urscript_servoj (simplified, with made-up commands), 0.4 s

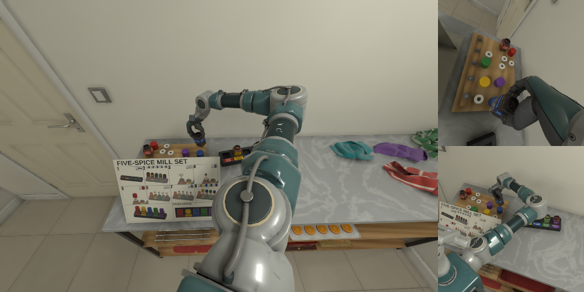R joints 76 100 -91 88 94 -51 -8, 383 -596 198, -21 -2 -98, 97 -10 -21, 39, tips 15 18 124, 24 72 126, 6 72 126, -10 43 56, -22 42 51. Torso joints 843. Base. Head -70 45. Camera 79 -84 707, 24 -66 -71, -94 -34 0
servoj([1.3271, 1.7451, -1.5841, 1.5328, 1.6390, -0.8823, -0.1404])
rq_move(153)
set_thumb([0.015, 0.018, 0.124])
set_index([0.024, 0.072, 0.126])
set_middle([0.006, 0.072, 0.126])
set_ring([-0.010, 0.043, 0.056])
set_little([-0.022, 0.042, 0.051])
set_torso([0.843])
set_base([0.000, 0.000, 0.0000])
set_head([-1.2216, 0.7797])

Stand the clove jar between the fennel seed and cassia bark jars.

servoj([1.3321, 1.8244, -1.5846, 1.5977, 1.4432, -0.9674, 0.2179])
rq_move(192)
set_thumb([0.017, 0.041, 0.119])
set_index([0.023, 0.061, 0.124])
set_middle([0.006, 0.061, 0.122])
set_ring([-0.010, 0.042, 0.056])
set_base([0.000, 0.000, 0.0004])
set_head([-1.2205, 0.7796])
